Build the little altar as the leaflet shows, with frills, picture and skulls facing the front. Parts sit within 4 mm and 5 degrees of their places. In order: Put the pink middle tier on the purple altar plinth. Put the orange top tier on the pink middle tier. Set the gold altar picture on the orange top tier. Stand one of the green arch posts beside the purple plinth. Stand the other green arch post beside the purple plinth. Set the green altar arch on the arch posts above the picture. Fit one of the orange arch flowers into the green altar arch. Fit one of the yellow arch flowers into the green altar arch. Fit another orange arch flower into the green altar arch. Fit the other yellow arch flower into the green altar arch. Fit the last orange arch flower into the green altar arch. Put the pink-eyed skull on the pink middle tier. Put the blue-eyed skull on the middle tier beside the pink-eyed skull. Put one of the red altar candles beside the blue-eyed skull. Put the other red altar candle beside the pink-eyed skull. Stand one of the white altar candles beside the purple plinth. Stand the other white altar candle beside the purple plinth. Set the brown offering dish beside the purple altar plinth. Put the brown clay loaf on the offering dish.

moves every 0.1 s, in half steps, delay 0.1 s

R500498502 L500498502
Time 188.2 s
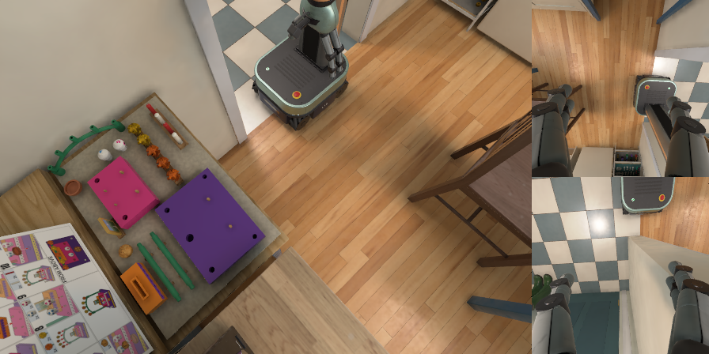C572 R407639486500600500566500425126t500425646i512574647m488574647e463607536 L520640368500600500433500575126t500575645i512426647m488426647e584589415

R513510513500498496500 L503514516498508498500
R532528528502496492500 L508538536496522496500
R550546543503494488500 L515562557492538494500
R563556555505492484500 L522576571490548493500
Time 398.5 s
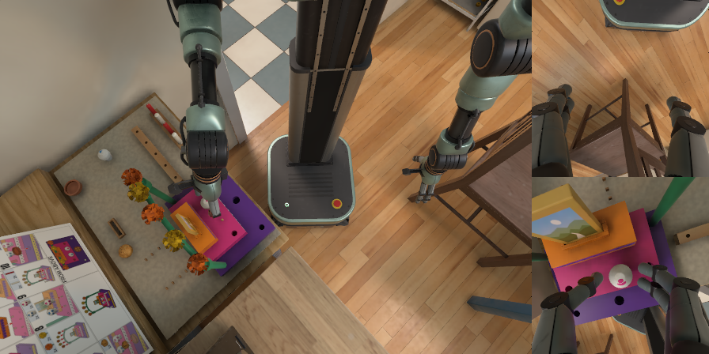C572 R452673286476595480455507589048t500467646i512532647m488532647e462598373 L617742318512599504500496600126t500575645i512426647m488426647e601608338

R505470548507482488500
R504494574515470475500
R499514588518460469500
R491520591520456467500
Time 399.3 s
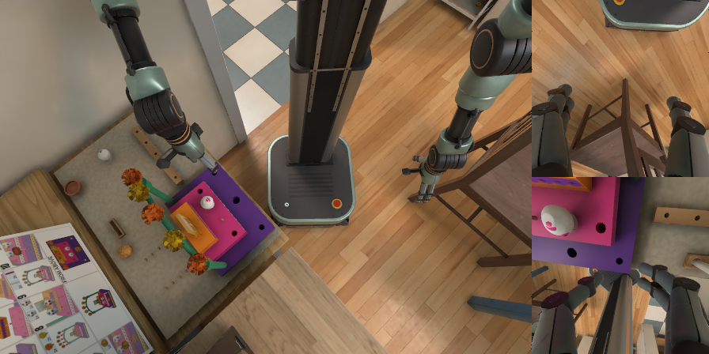C572 R446674313512599494421513560048t500467646i512533647m488532647e423573379 L617742318512599504500496600126t500575645i512426647m488426647e601608338

R392516512494466494500
R388514510492468496500
R390512508490472499500
R396510509490476503500
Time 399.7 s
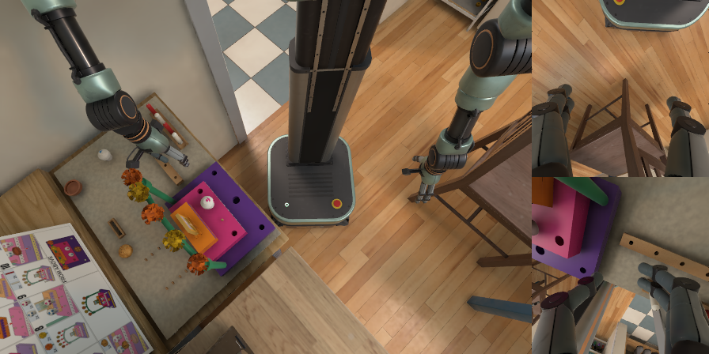C572 R424678316517598494410519538048t500467646i512533647m488532647e406557367 L616742318512599504500496600126t500575645i512426647m488426647e601608338

R399506513490478505500
R399504517490480507500
R397502517488484509500
R397500519489488513500
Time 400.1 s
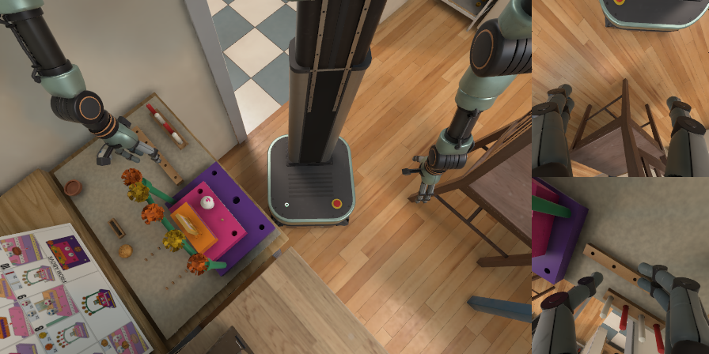C572 R402679319515598489404518523048t500467646i512533647m488532647e401551361 L616742318512599504500496600126t500575645i512426647m488426647e601608338

R399496523489490515500
R397494523487492517500
R399492523487494519500
R401492523487496519500
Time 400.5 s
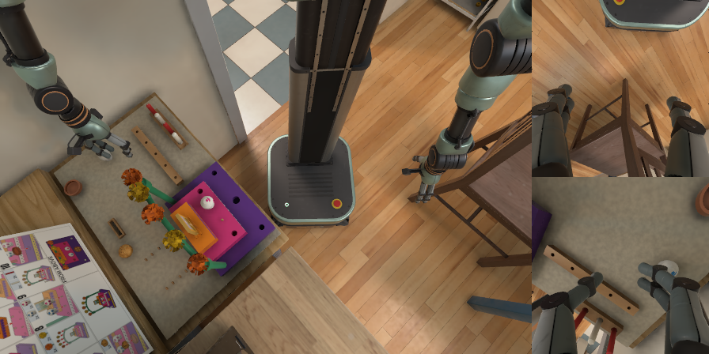C572 R381679323506598482402509516048t500467646i512533647m488532647e400550360 L616742318512599504500496600126t500575645i512426647m488426647e601608338

R415500521487496517500
R437516515491498513500
R466520510
R488512503498500502500
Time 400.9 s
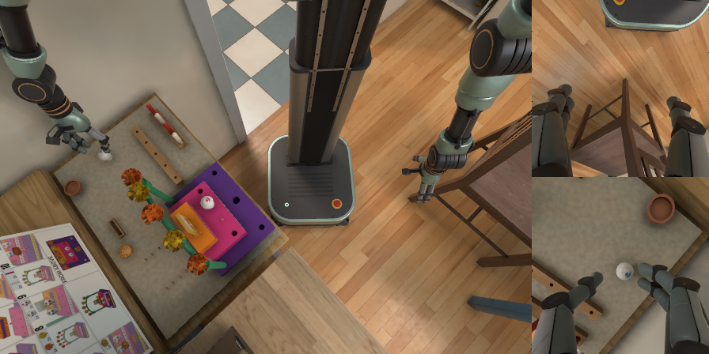C572 R364681327497597475401501514048t500467646i512533647m488532647e403555363 L616742318512599504500496600126t500575645i512426647m488426647e601608338

R500502500
hold
hold
hold
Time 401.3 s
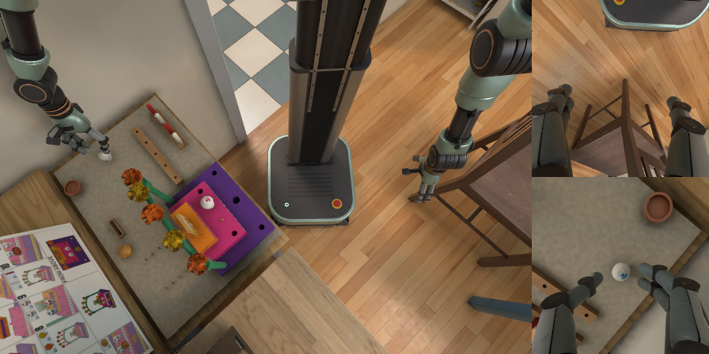C572 R364682327497597474401500514048t500467646i512533647m488532647e405559363 L616742318512599504500496600126t500575645i512426647m488426647e601608338

hold
R504496500
hold
hold
hold
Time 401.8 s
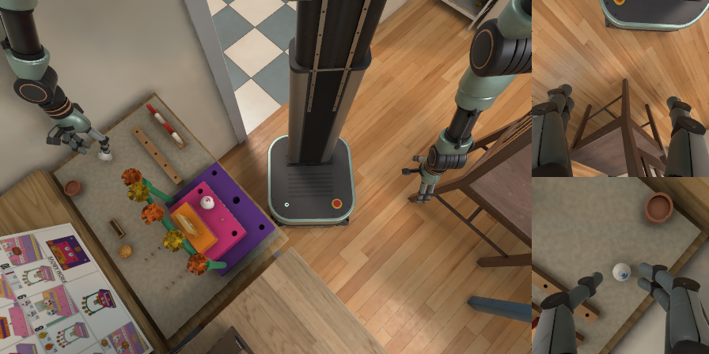C572 R364682327497597474401500514048t500467646i512533647m488532647e405558363 L616742318512599504500496600126t500575645i512426647m488426647e601608338

R500514502500500502500
R500532502
R500542500
R500540500
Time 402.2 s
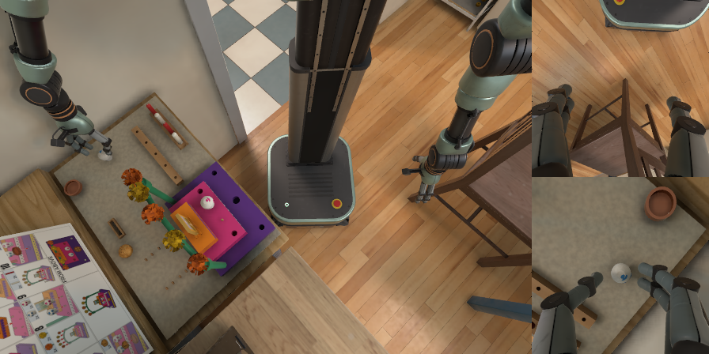C572 R364686328496597474401500514048t500467646i512533647m488532647e407563363 L616742318512599504500496600126t500575645i512426647m488426647e601608338

R502532500
R504524502
R502512500
hold
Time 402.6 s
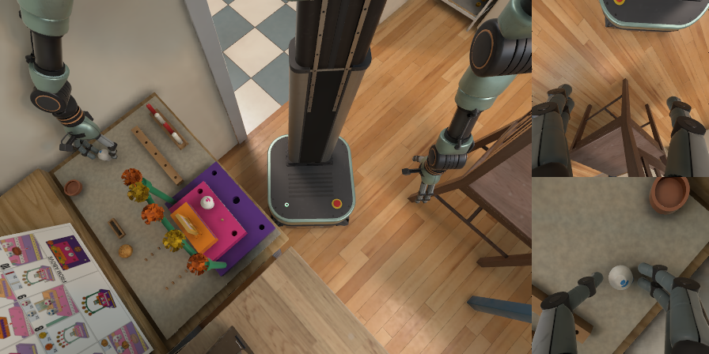C572 R364692328496597474401500514048t500467646i512533647m488532647e412573360 L616742318512599504500496600126t500575645i512426647m488426647e601608338

hold
hold
Rt500506500i500494500m500494500
hold
Rt500506500i500494500
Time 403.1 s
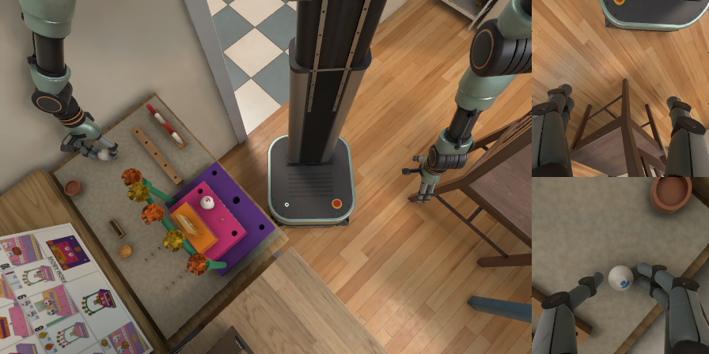C572 R364693328496597475401500514043t500470646i512530647m488530647e412574360 L616742318512599504500496600126t500575645i512426647m488426647e601608338

Rt500506500i500494500m500494500
Rt500506500i500494500m500494500
Rt500506500i500494500m500494500
Rt500506500i500494500m500494500
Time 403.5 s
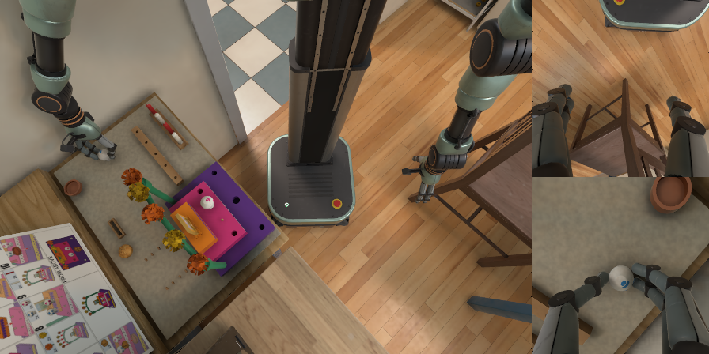C572 R364693328496597475401500514029t500476646i512523647m488523647e412574360 L616742318512599504500496600126t500575645i512426647m488426647e601608338

Rt500501499i500494499m500499499
Rt500503499i500498499m500497499
Rt500507497i500497498m500495498
Rt500510497i500496498m500493498
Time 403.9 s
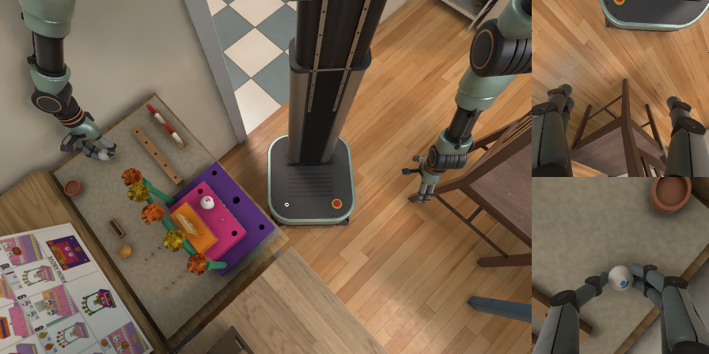C572 R364693328496597475401500514027t500477646i512520647m488522647e412574360 L616742318512599504500496600126t500575645i512426647m488426647e601608338

hold
R502492502i500495499
R502482502
R506472494
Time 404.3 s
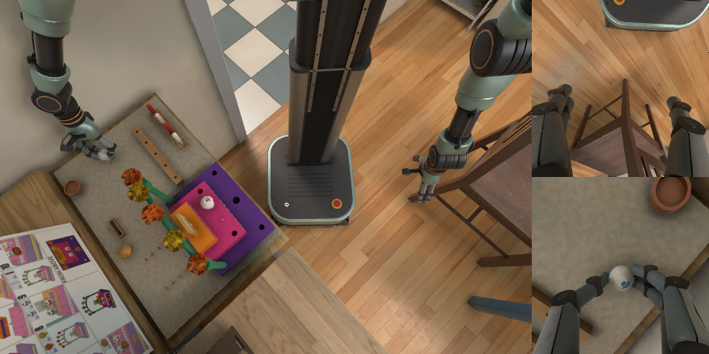C572 R364692328496597474401500514026t500478646i512520646m488522647e412573360 L616742318512599504500496600126t500575645i512426647m488426647e601608338

R517464481504502496500
R530464464508506492500
R543470450509508489500
R551474437512510491500
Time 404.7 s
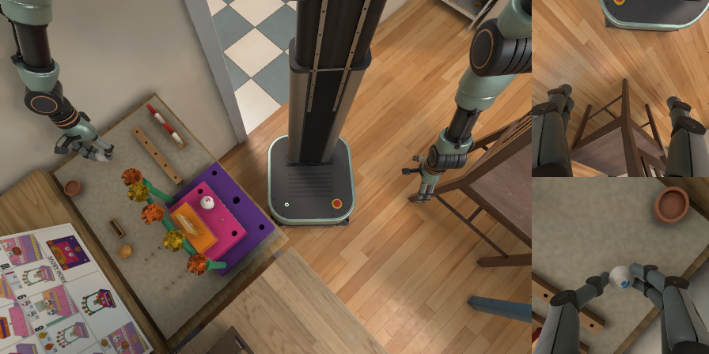C572 R368686323499597478401503516026t500478646i512520647m488522647e407565362 L616742318512599504500496600126t500575645i512426647m488426647e601608338

R551474433512512493500
R547472435510514497500
R545468436510514501500
R543468436508514506500
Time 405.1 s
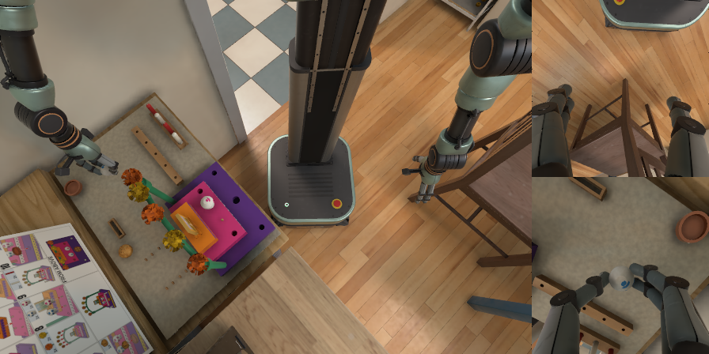C572 R377681309501599485403504525026t500478646i512520647m488522647e403559358 L616742318512599504500496600126t500575645i512426647m488426647e601608338

R542466432506516508500
R546466427503518512500
R548466429499520516500
R549470433493522518500
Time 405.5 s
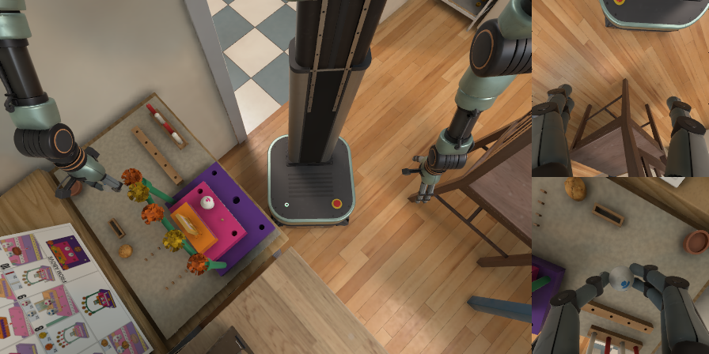C572 R386674295493599489407497535026t500478646i512520647m488522647e401557353 L616742318512599504500496600126t500575645i512426647m488426647e601608338

R543474444489520521500
R532480458489516517500
R515488479
R504496496498502502500
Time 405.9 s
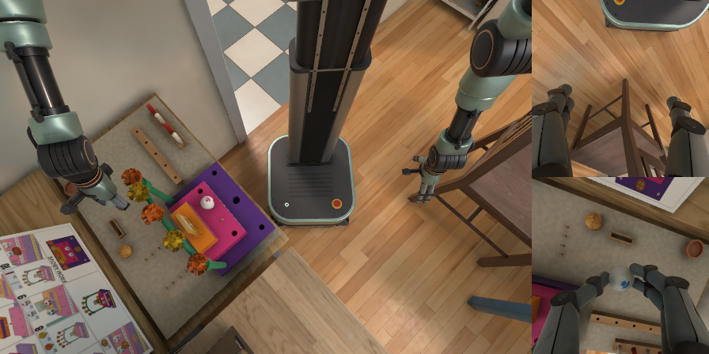C572 R393670284479597485413488547026t500478646i512520647m488522647e403562354 L617742318512599504500496600126t500575645i512426647m488426647e601608338

hold
hold
B500503496
B501511485
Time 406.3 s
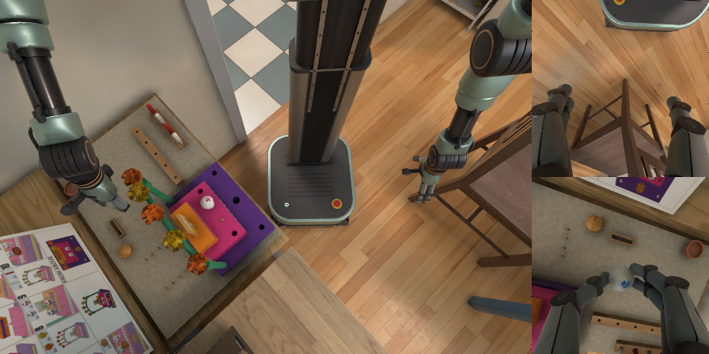C572 R393670284479597485413488547026t500478646i512520647m488522647e403562354 L616742318512599504500496600126t500575645i512426647m488426647e601608338

R502496504500500502500 B502522469
B504533453
R510492501 B505542441
B506550431
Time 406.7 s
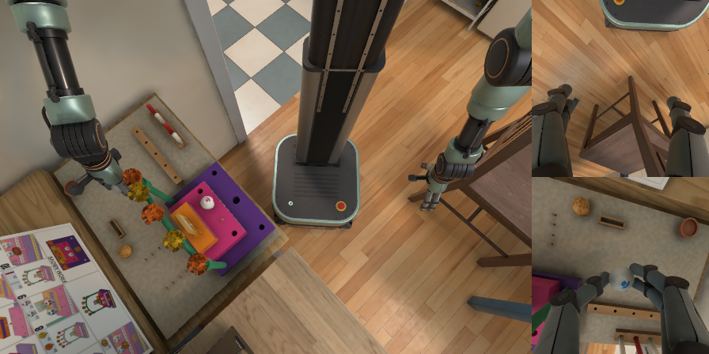C572 R395670298477597488418488556026t500478646i512520647m488522647e411562363 L622741309513599502510496599126t500575645i512426647m488426647e608608332

B506552427
B507553425
B507550429
B505542440
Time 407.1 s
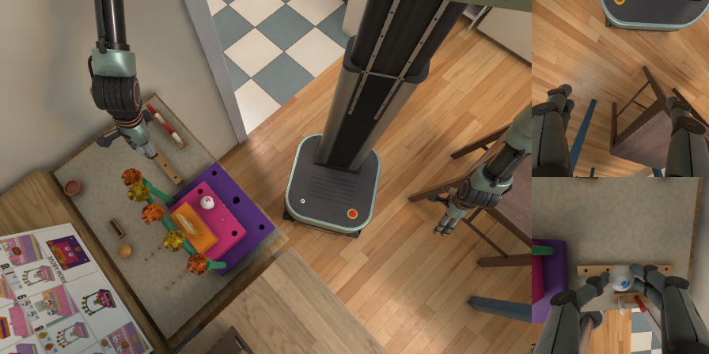C572 R409669323475596492431488571026t500478646i512520647m488522647e437562384 L633742288513599500530497595126t500575645i512426647m488426647e623608314

B504535450
B503524466
B501512483
hold
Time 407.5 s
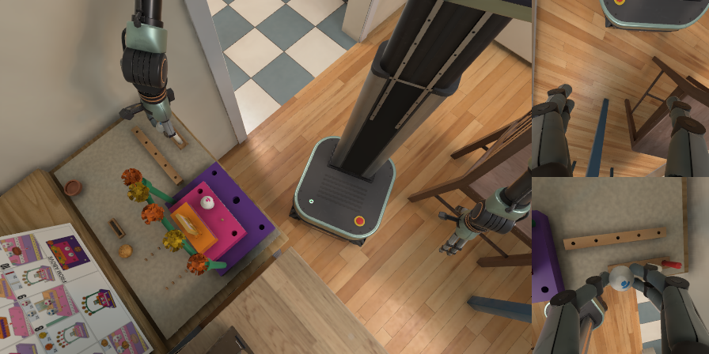C572 R420669337474596496441487579026t500478646i512520647m488522647e457562396 L637742274512599498542496591126t500575645i512426647m488426647e631608300

hold
hold
hold
hold
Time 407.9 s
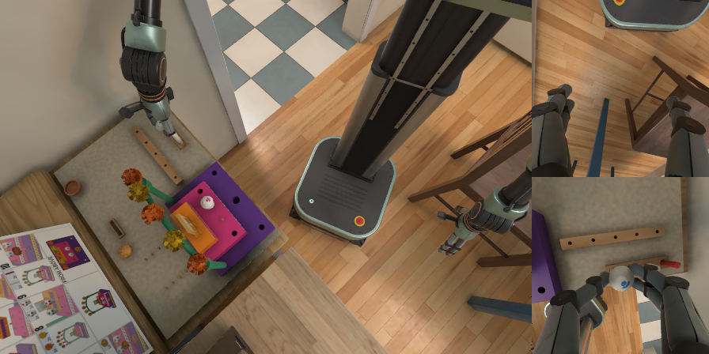C572 R418670338474597496441488580026t500478646i512520647m488522647e458562396 L636741275513599498542496591126t500575645i512426647m488426647e631608299

hold
hold
hold
hold
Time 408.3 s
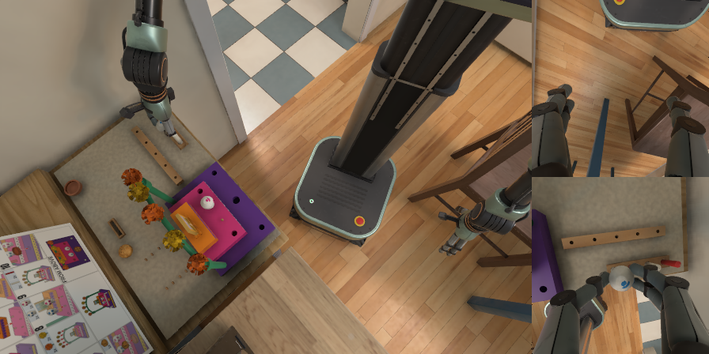C572 R419669337474596496441487579026t500478646i512520647m488522647e458562396 L637742275513599498542496591126t500575645i512426647m488426647e631608299

hold
R519494475498508500500
R539490448496516500500
R556486423496524500500
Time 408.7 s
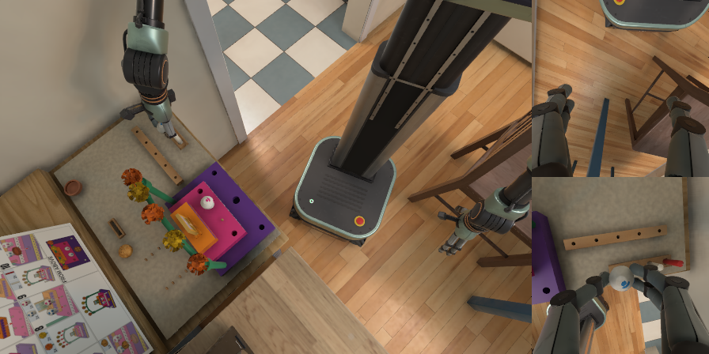C572 R421669335474597496443488582026t500478646i512520647m488522647e458564396 L636742275513599498542496591126t500575645i512426647m488426647e631608299

R562486415496528500500
R563484409494530500500
R563486411494530500500
R565486408494530500500
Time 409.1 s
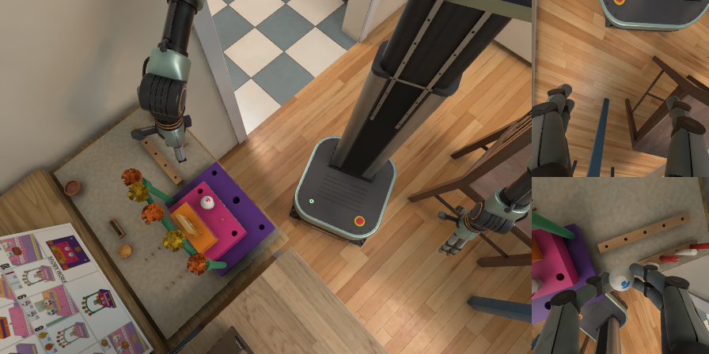C572 R432667317474596497460492591026t500478646i512520647m488522647e469581391 L636742275513599498542496591126t500575645i512426647m488426647e631608299

R563486411496530498500
R563484411494528500500
R565486408494530500500
R565490408494530500500
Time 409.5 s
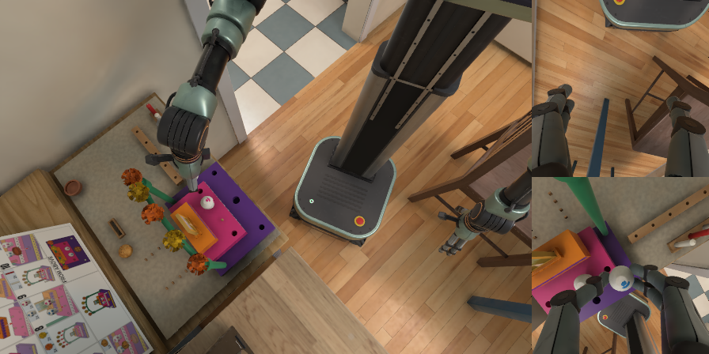C572 R445664298473596499480495598026t500478646i512520647m488522647e485599375 L636742275513599498542496591126t500575645i512426647m488426647e631608299

R563494411494530498500
R562510415496528500500
R556526423496526500500
R539538446496518500500
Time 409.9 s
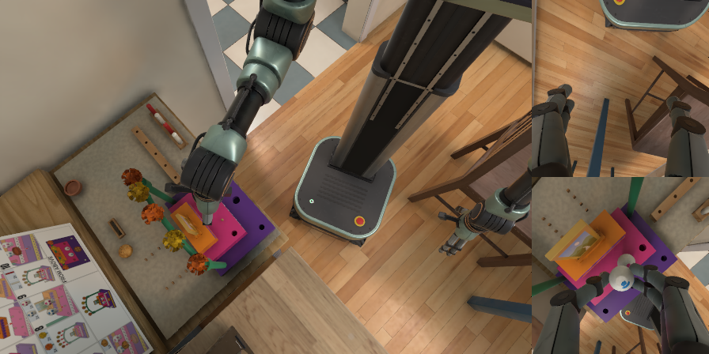C572 R457665280474597502501498600026t500478646i512520647m488522647e502607354 L637742275513599498542496591126t500575645i512426647m488426647e631608299

R521540475
R508528494498502500500
R500510502
hold
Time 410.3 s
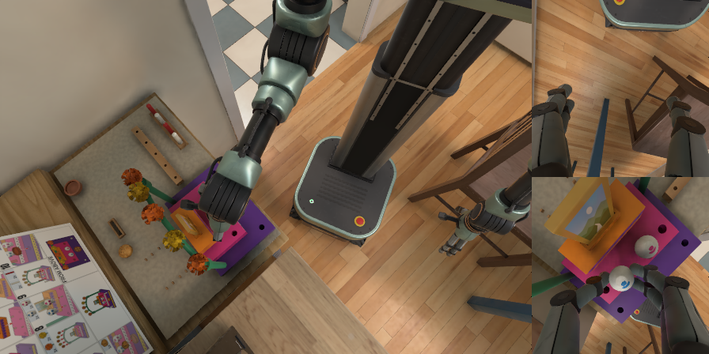C572 R461672274474597502507500600026t500478646i512520647m488522647e509608345 L637742275513599498542496591126t500575645i512426647m488426647e631608299

hold
hold
hold
R500498504
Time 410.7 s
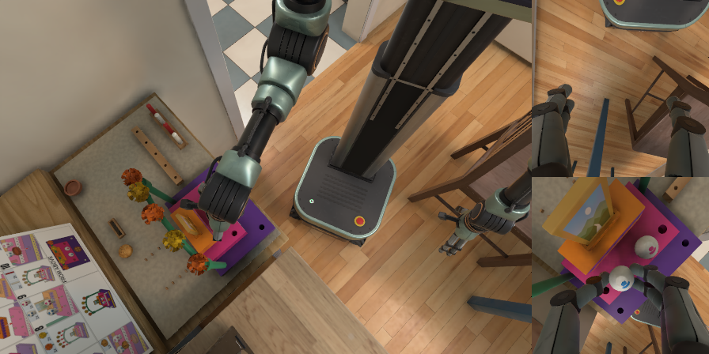C572 R461672274474597502507500600026t500478646i512520647m488522647e509608346 L637742275513599498542496591126t500575645i512426647m488426647e631608299

hold
hold
hold
R498504500
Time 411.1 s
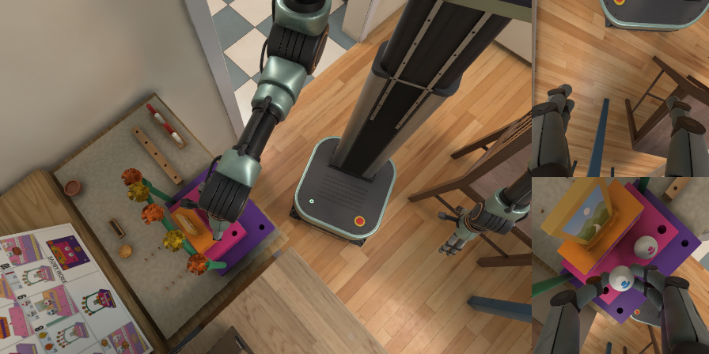C572 R461672274474597502507500600026t500478646i512520647m488522647e509608346 L637742275513599498542496591126t500575645i512426647m488426647e631608299

R498508500
R498510500
R500506502
R500506502
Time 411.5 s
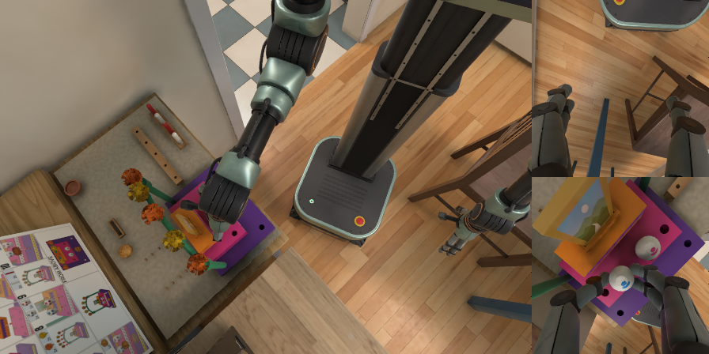C572 R461674274474597502507500600026t500478646i512520647m488522647e508608345 L637742275513599498542496591126t500575645i512426647m488426647e631608299

R502508502
R502508502
R500508502
R500506502
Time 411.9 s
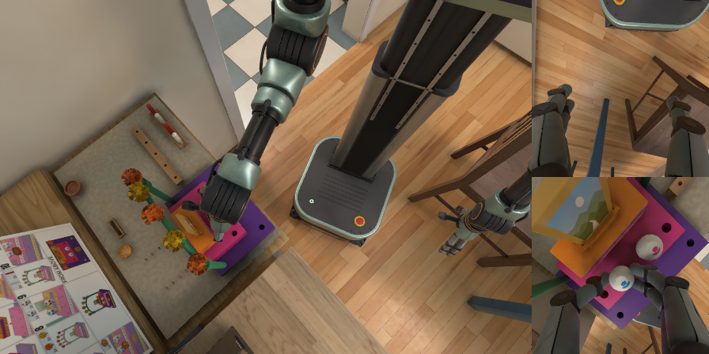C572 R461676274474597502507500600026t500478646i512520647m488522647e508608345 L637742275513599498542496591126t500575645i512426647m488426647e631608299

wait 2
Rt500506499i500496499m500494499
Rt500502500i500499500m500498500
Rt500499500i500501500m500501500
Rt500498500i500502500m500502500
Rt500497500i500503500m500503500
Rt500496500i500504500m500504500
Rt500495500i500505500
hold
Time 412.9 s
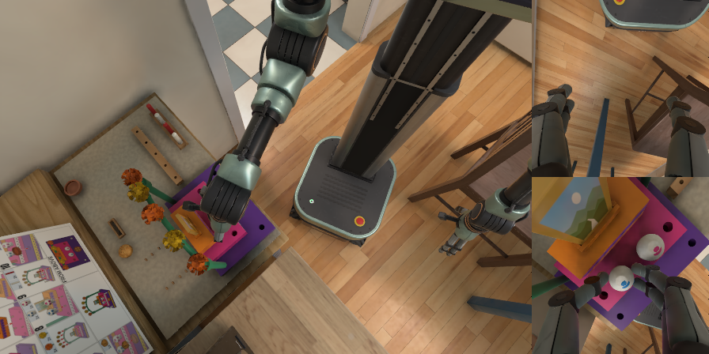C572 R461676274474597502507500600033t500475646i512524647m488525647e508608345 L637742275513599498542496591126t500575645i512426647m488426647e631608299

Rt500498499
hold
R500496502
R502484502
R504470504m500500499
